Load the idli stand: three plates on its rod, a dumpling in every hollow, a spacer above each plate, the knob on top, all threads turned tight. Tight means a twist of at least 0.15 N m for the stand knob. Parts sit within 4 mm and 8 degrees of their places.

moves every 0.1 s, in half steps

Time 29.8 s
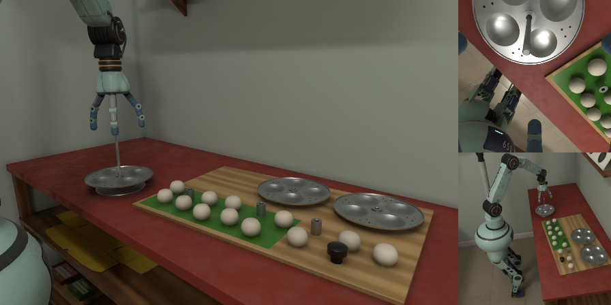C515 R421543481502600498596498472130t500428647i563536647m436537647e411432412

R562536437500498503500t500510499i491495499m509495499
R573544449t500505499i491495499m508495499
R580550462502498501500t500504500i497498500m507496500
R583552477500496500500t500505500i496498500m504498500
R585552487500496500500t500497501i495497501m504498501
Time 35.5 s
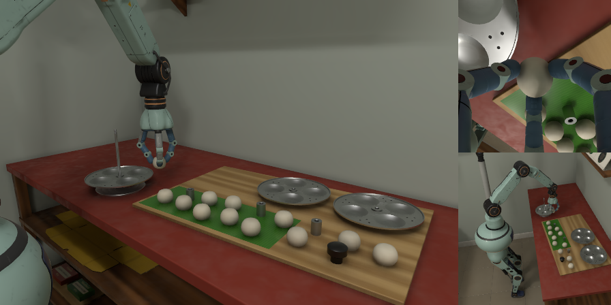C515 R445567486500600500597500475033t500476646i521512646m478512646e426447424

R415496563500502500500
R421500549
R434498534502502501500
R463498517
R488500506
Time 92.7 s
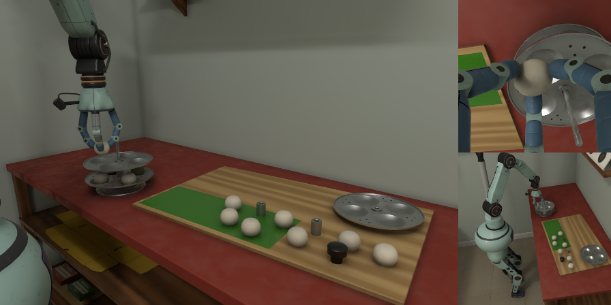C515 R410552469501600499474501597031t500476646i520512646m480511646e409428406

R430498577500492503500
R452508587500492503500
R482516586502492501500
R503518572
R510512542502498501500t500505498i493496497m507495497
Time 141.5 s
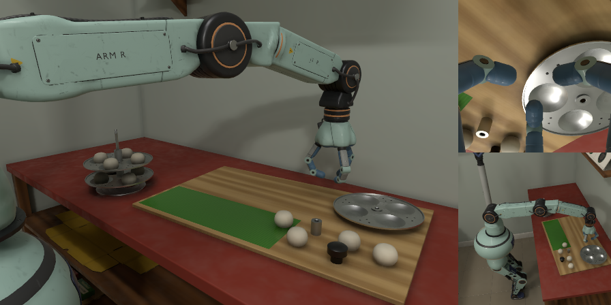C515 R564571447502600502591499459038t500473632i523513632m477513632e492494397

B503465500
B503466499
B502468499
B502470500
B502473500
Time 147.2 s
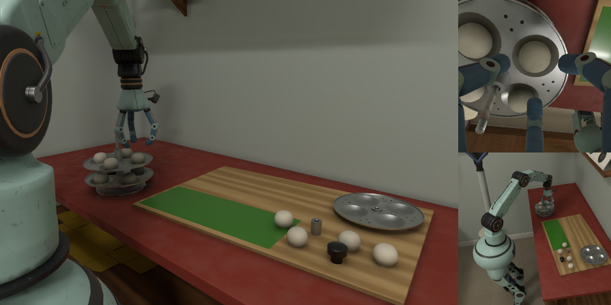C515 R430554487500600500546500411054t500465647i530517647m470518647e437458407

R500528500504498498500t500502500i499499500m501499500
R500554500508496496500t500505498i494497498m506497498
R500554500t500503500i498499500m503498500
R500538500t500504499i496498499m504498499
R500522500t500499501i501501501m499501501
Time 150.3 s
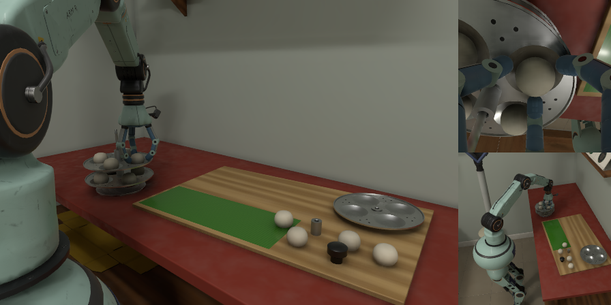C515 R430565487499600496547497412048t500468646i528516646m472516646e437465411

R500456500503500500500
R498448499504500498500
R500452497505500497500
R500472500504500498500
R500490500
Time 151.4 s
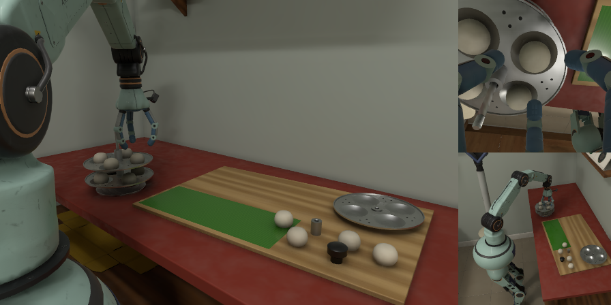C515 R430554487500600500547500412077t500453650i540523650m460523650e437457407

Rt500468497i531518496m469518496
Rt500480497i519511496
Rt500487497
hold
Rt500497499
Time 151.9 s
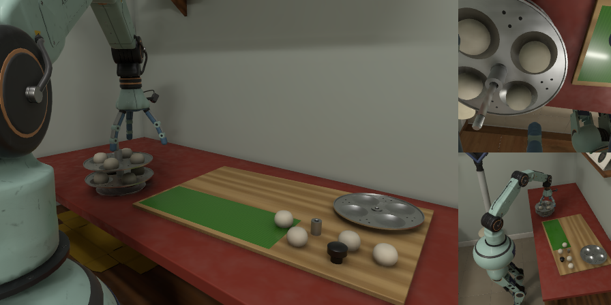C515 R430554487500600500547500412142t500417647i571541647m430541647e437457407

Rt500501500
R518502494500498500500t500513500i490494500m511494500
R549504483500494500500t500513500
R578506473500492500500t500511500i491495500m510494500
R596508464500490500500t500507499i492495499m509495499
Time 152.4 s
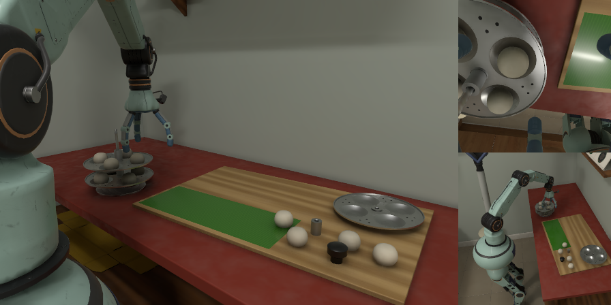C515 R440555483500600500551500414124t500430647i561535647m440535647e441455405

R604510461500488500500t500506500i491495500m510494500
R604510461500486500500t500505500i491495500m510494500
R604510461500486500500t500506500i490495500m511494500
R603510462501488498500t500507500i491495500m510494500
R601510461500488497500t500508500i491495500m510494500
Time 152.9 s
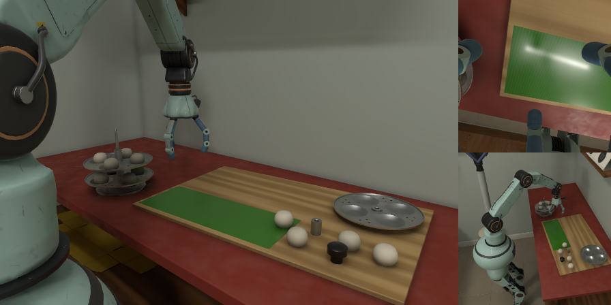C515 R468558474500600501561501421097t500439647i548528647m454526647e455450400

R604510461498486499500t500508500i490494500m510494496
R604512461498486499500t500509500i490494497m510494493
R604514461501488498500t500509500i490494493m505497496
R604512461501488498500t500509500i496497497m504498495
R601512461498488499500t500511494i496498494
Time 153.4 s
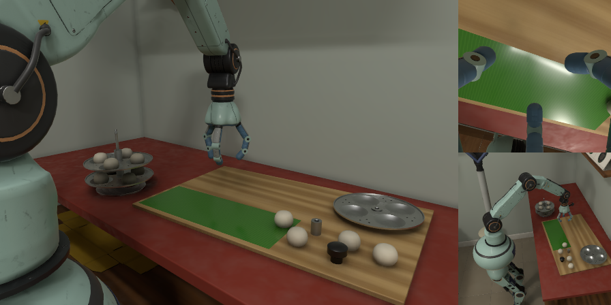C515 R497561463501600501570500429068t500452647i534520642m466520641e469451395

R603512462498488499500t500509494i500500499m501500500
R601512461500486497500t500503500i493496495m505497498
R601512461501486498500t500501500i499499498m500500499
R601512461501488498500t500503498i499499500m501499500
R604514461500488497500t500506496i498499500m502498499
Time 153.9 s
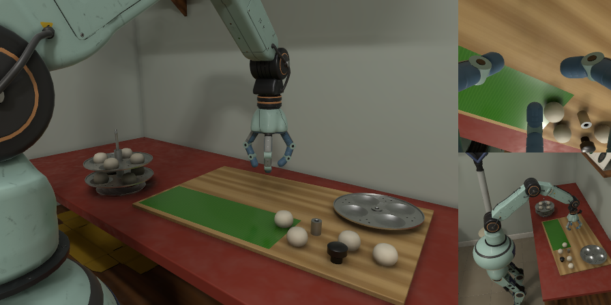C515 R526564453501600501578500438058t500460643i531518639m469518638e484456391

R604514461500488497500t500502497i501501500m499501500
R602514459500488500500t500500499i499500499m501500499
R601512461500488500500t500499498i502501499m498502500
R604512461500486497500m498501500
R603512462500486497500t500500499
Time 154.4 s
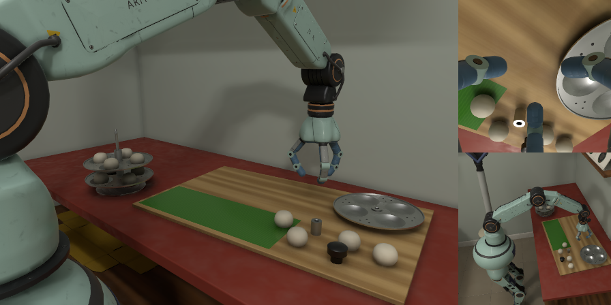C515 R554568443502600501586499448057t500463639i531518638m469518638e498467387

R603512462500488497500
R604512461501488498500
R596512464501488498500
R584512470500492497500
R558508480500494497500
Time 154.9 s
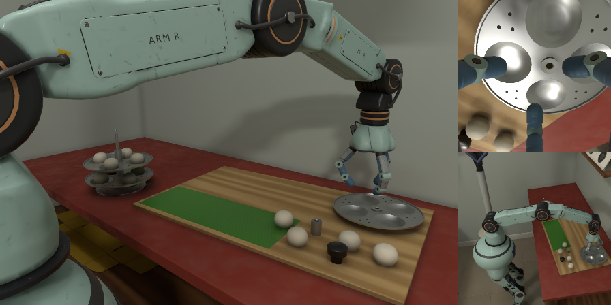C515 R581571433502600502591499458058t500463639i532518638m468519638e512489381

R525504492
R506500499
hold
hold
hold
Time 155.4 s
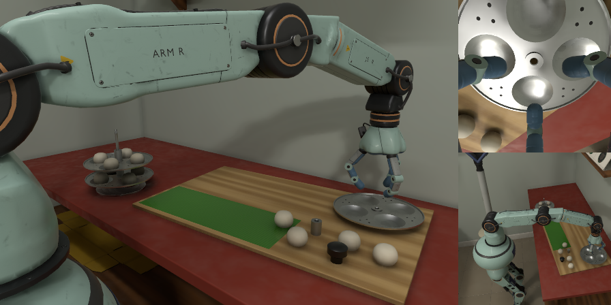C515 R584571432503600502591498459058t500463639i532518638m468519638e513494381

R501510498t500502498i495497494m505497494
R500522497500502500500t500505494
R501528498t500505494
R501530498i496498499m504498499
R501532498i496498500m504498500
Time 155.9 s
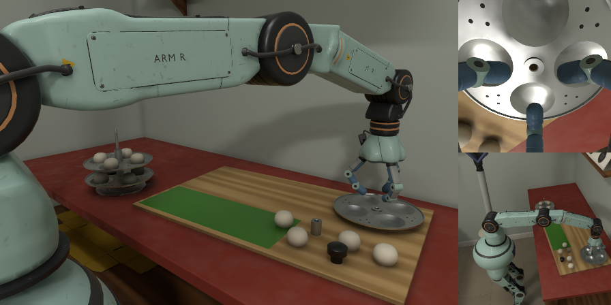C515 R584577432503600502591498458047t500468633i527515632m473516633e513497381

R500528500t500501500
R500522500t500502500i498499500
R500518500t500503500i497498500m503498500
R500516500t500503500m503498500
R500514500t500503500
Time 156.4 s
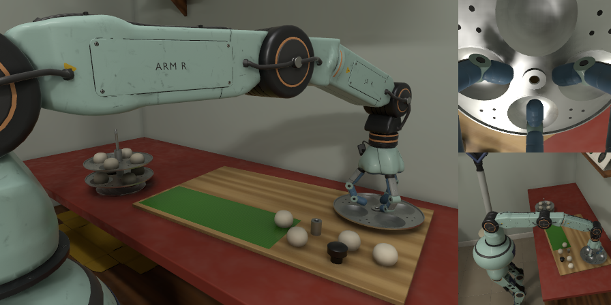C515 R584583432503600502591498458038t500471633i522513633m478513633e514501381

R500508500m501499499
Rt500505498i495497497m505497497
Rt500505500i496498500m504497500
hold
Rt500503501i497499501m503498501
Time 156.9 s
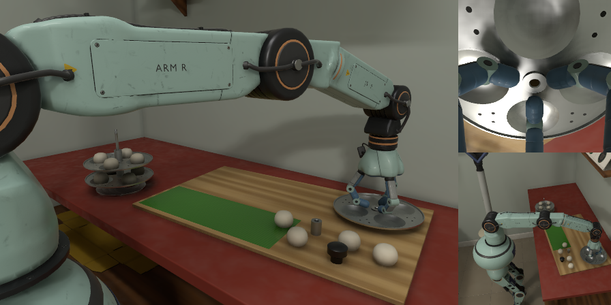C515 R584584432503600502591498458027t500477632i518510632m482510632e514502381

Rt500503501i496498501m504498501
Rt500504500m504498500
Rt500504500i496497500m504498500
Rt500505500i496497500m501500500
Rt500505500i500500499
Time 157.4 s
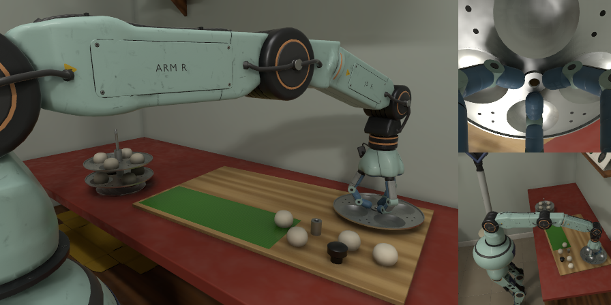C515 R584584432503600502591498458018t500482633i514508633m486508633e514502381

Rt500505500i500500499
R500502500t500503497i494497496m506497496
Rt500505495i489494493m510493493
Ri489493493m511493492
hold
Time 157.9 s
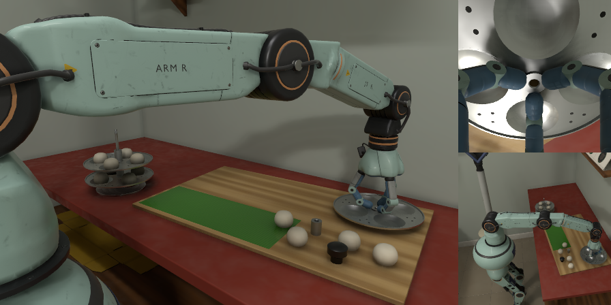C515 R584584432503600502591498458018t500482633i514507633m485508633e514502381

Ri489495494
Rm511495493
hold
R499498502
R499486502
R500472500
R501476498t500507495i489495492m512495492
R500488500t500506496i489496493
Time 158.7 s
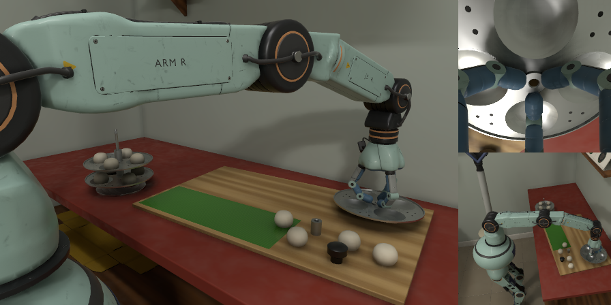C515 R584580432503600502591498458018t500483633i514508634m485508633e514499381

R500498500t500507496i488495492m513494492
Rt500508495i486494491m514493491
R494498501t500509494i485493489m515493489
R468486510502498501500
R440474521500494500500
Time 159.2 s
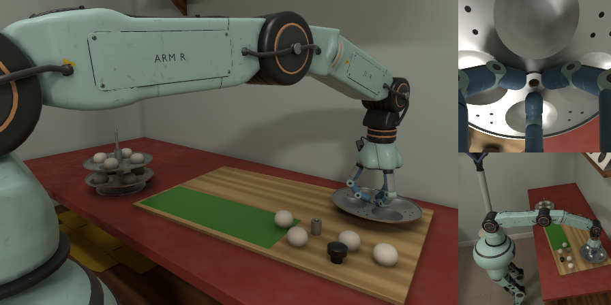C515 R582579433502600502591499459018t500483633i514508634m485508634e512494381

R417468526500492500500
R402470529500490500500
R398468531499488502500
R397466532499488502500
R398468533499490502500
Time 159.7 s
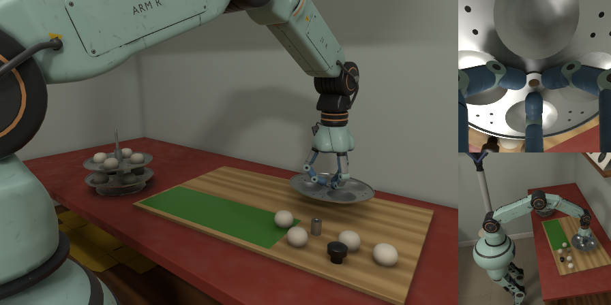C515 R556571440503600502595498468018t500483633i514508634m485508634e499467386

R400466532500490503500
R401464530500490503500
R404462530500490500500
R404462530499488502500
R402460532499488502500
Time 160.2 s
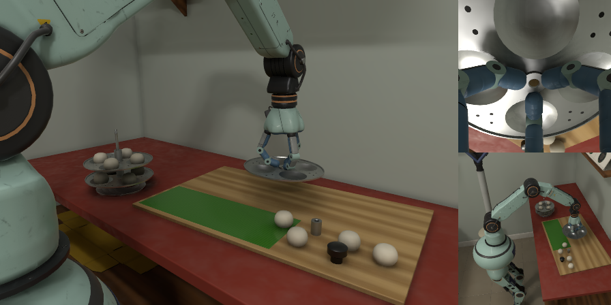C515 R529562448503600502597498478018t500483633i514508634m485508634e484452387

R404456533499490502500
R405454531500490503500
R405454531500488503500
R405454531500490500500
R407454533500490500500i485494489m516493488
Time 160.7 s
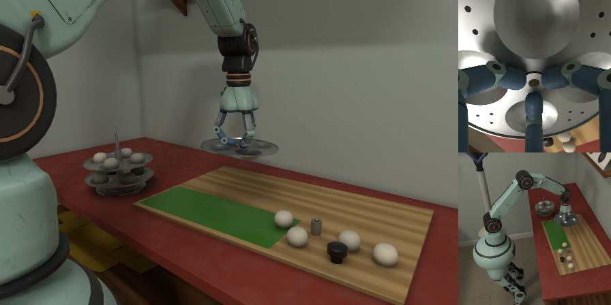C515 R502549456502600503599498488018t500483633i514508634m485508634e469442387

R407454533499488502500
R405458534499488502500
R404462536502490501500
R402468539502490501500
R402476539499490502500
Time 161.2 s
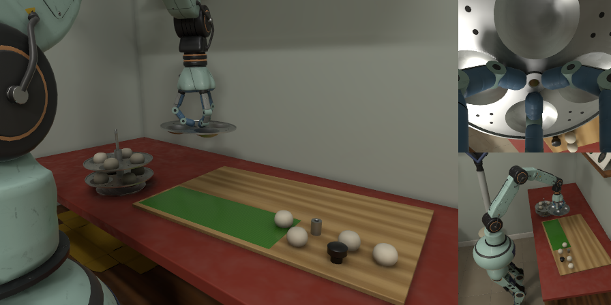C515 R475539465502600503600498498018t500483633i514508634m485508634e457437388

R400482540499488502500
R399488542502488501500
R399492542502490501500
R400496540500490500500
R400500540500490500500
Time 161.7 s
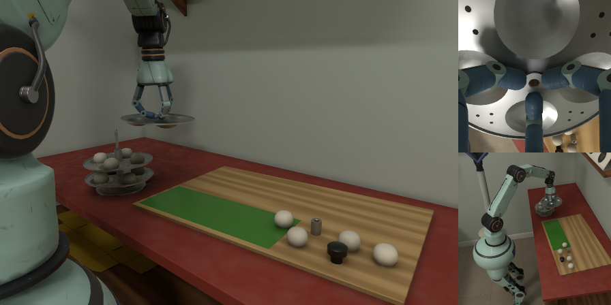C515 R447536476502600503600498509018t500483633i514508634m485508634e445441394

R399502542502490501500
R398506541500488503500
R402508539502488501500
R414512536502490501500
R430512529500494500500
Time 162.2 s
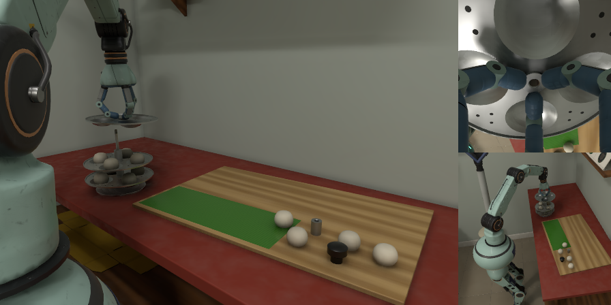C515 R420538486501600503598499519018t500483633i514508634m485508634e432450402

R462508515
Rt500508495i484495489m517494488
hold
hold
R500506500504500495500
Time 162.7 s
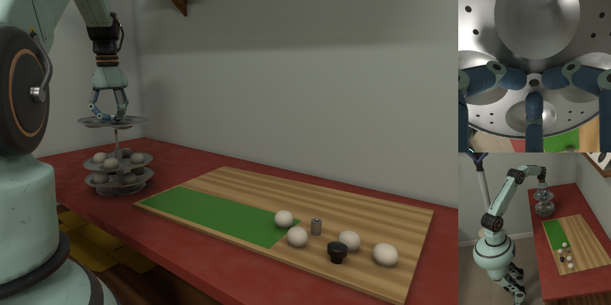C515 R416539488501600503598498519018t500483633i514508634m485508634e430453404

R500514500508500491500
R500516500
R500516500
hold
R500506500
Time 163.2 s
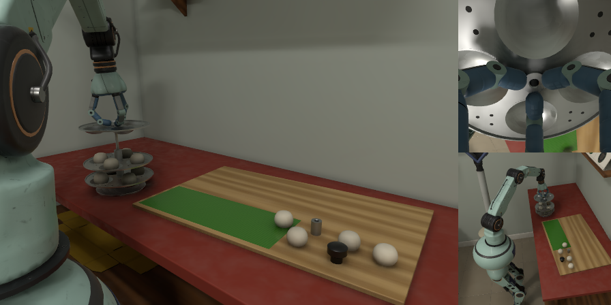C515 R416543488505600506598494519018t500483633i514508634m485508633e429453403

R500500500
hold
hold
hold
R500520500
R500542500
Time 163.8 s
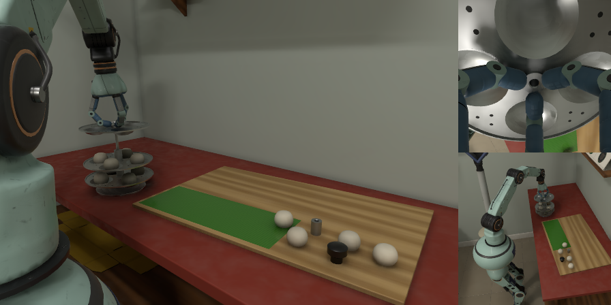C515 R416545488505600506598494519018t500483633i514508634m485508633e429453404

R500552500
R500548500
R500540500
R500526500t500505497i487496492m513495492
R500514500t500502499i496498498m505498498
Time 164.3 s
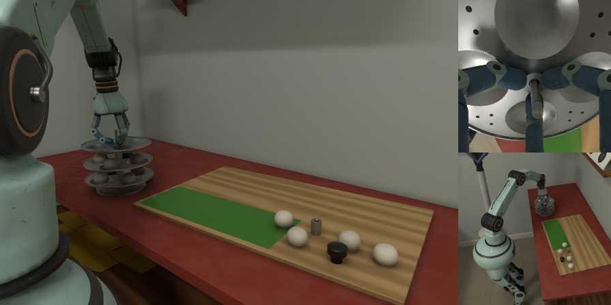C515 R416556488505600506598494519018t500483633i514508634m485508634e428458407

Rt500499500i501500500m499501500
Rt500497500i503502500m497502500
Rt500494500i505503500m495503500
Rt500495500i506503500m495503500
Rt500498500i504502499m498502499
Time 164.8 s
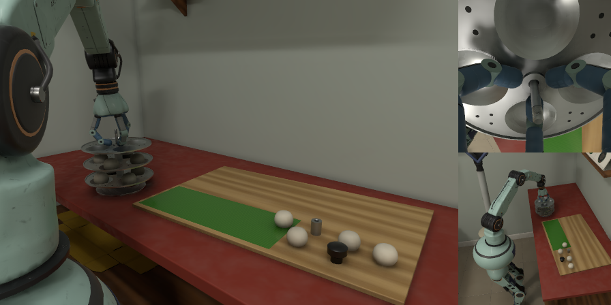C515 R416557488505600506598494519027t500478633i518510634m481511634e428458407

Ri501501499
R500494500t500498500i502501499m499501499
R500466500t500498500
R499436502
R500424500m499500500
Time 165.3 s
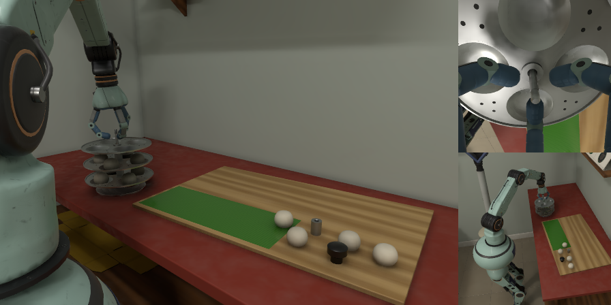C515 R416550488505600507598494519031t500476633i521512633m480512633e428455405

R500430500
R500460500498500499500
R500486500
hold
hold
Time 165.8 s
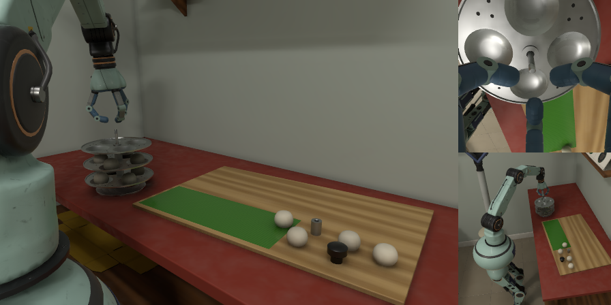C515 R416540488505600506598493519032t500476633i521512633m479512633e428452403

Rt500498502i502501502m498501502
Rt500486510i512507510m487507510
Rt500468515i531518516m469518516
Rt500455513i541524513m458524513
Rt500459505i538522505m462522505
Rt500472499i524514498m476514498
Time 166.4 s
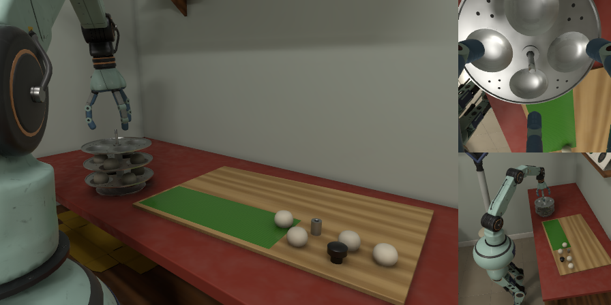C515 R416540488505600506598493519121t500433649i560534649m440534649e428452403

Rt500485497
hold
hold
R526502480500506500500t500512501i490494500m510494500
R555506457500512503500t500515500
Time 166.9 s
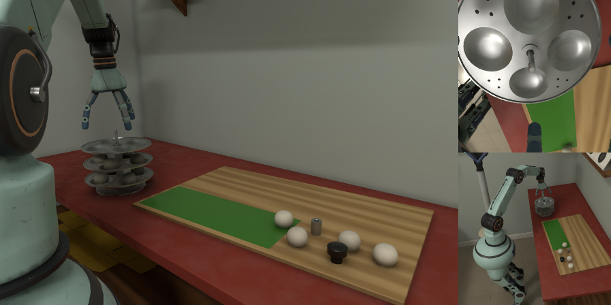C515 R418541487506600506598493518142t500420647i569540647m431539647e430450402

R575506442500516503500t500513500i490494500m510494500
R582508437499520502500t500507499i491495499m509495499
R584510437499522502500t500504500i491495500m510495500
R587514437499524502500t500504500i490494500m510495500
R586516438499524502500t500506500i490494500m510494500
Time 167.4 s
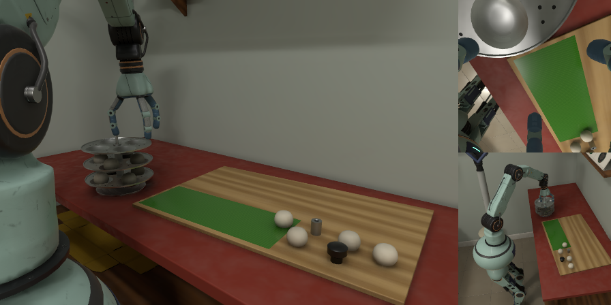C515 R440543471504600505600496499107t500436647i552530647m448530647e441438391

R588518440499522502500t500507500i490494500m510494500
R586520441499522502500t500508500i490494500m510494500
R588524442499524502500t500508500i491495500m509495500
R588526445499522502500t500509500i496498500m504498500
R590526447499522502500t500509500i497498500m503498500
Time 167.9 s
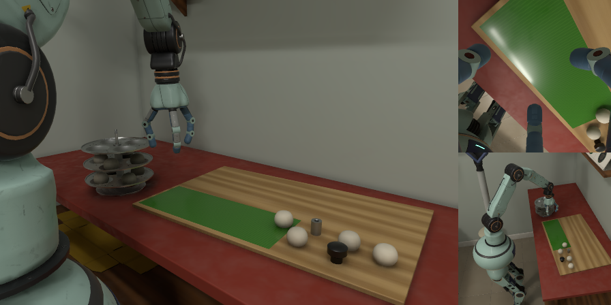C515 R465549455503600504597498477080t500447647i539523647m461523647e452434385

R590526447499522502500t500508500
R590528447499524502500t500501500i495497499m505497499
R588530448497524500500t500505499i489494498m511494498
R590530449497522500500i496498499m504498499
R588530448499522502500t500510499i492496499m508496499
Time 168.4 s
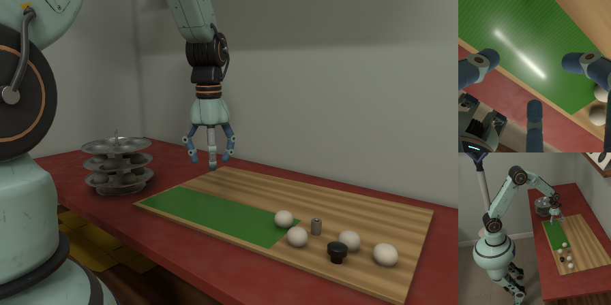C515 R490557441501600502590500457062t500456646i532518645m469518645e465435381

R588528448499522502500t500501500i506504501m494503501
R588528448497522500500t500499501
R590528447497524500500i507504501m493504501
R590526447498524499500
R588524448498522499500
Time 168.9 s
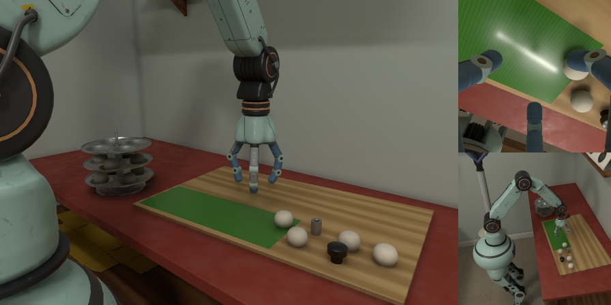C515 R515565427500600501578500438070t500457647i537522646m463521646e479440379

R576520454500518500500
R560518461500514500500
R535510479
hold
R500500500498500499500
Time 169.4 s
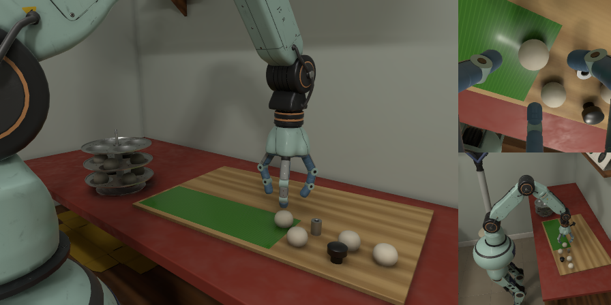C515 R528569419500600501572501430070t500457647i537522646m463522646e486443376

hold
hold
R499506502500508500500t500505500i496497500m504497500
R499514502500514500500
R499520502500518500500t500505500
